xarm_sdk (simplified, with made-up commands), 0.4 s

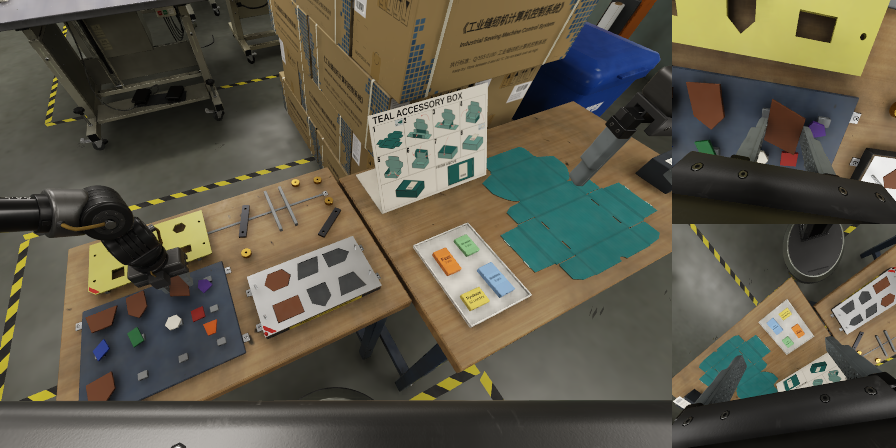R 382 -361 485, 0 0 -100, 0 100 0, 110. L 434 402 45, 0 0 -100, 36 -93 0, 45. Base. Head 0 54. Camera 122 1 743, 58 0 -81, 0 -100 0
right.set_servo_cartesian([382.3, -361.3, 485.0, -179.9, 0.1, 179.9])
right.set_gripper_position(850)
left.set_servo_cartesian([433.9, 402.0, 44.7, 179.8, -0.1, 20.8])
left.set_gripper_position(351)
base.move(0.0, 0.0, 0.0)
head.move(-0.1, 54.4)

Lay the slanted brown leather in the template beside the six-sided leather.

right.set_servo_cartesian([383.2, -362.3, 484.4, -180.0, 0.0, 180.0])
left.set_servo_cartesian([454.5, 296.0, 57.2, 179.9, -0.1, -6.8])
left.set_gripper_position(319)
